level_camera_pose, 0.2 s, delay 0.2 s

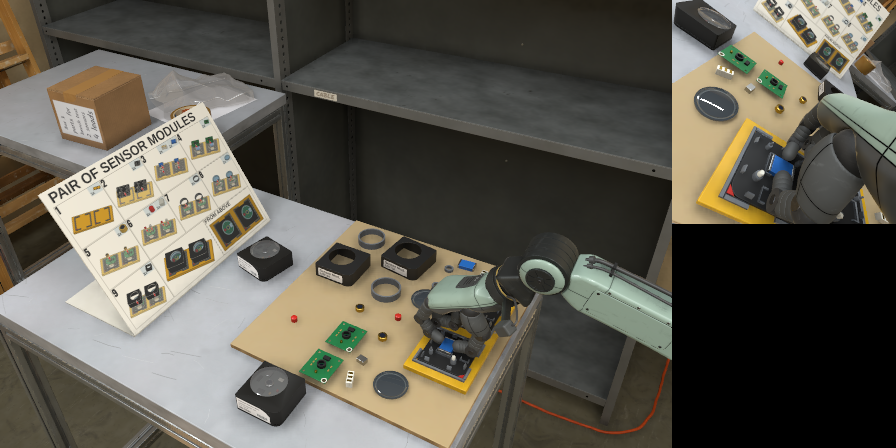R 163 798 761, -3 100 2, -80 -4 60, 7, tips 22 38 129, 24 73 131, 8 54 76, -14 51 68. Base. Camera 829, -2 58 82, 100 3 0
R541699440497600502420496560007t500500500i500500500m500500500r500500500 B500500500

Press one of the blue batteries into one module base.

R541702440497600502420497560000t504528484i506474483m500500501r500500501
